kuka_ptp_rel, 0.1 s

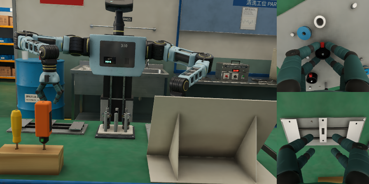R joints 109 76 -114 124 90 -82 -43, 389 -293 126, 0 0 -100, 0 100 0, 39, tips 18 -28 131, 19 27 131, -19 27 131, -19 -27 131. L joints 74 59 -92 98 -101 75 -73, 471 288 17, 0 0 -100, -40 -92 0, 8, tips 19 11 130, 19 -13 130, -19 -13 131, -19 13 130. Torso joints 740. Base. Camera 1563 62 415, -98 4 -19, 4 100 5

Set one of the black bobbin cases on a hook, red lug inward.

R: GRIP(39.2)
L: PTP_REL {A1 0.54, A2 0.34, A3 0.37, A4 0.55, A5 0.37, A6 0.80, A7 0.06}
L: GRIP(0.0)
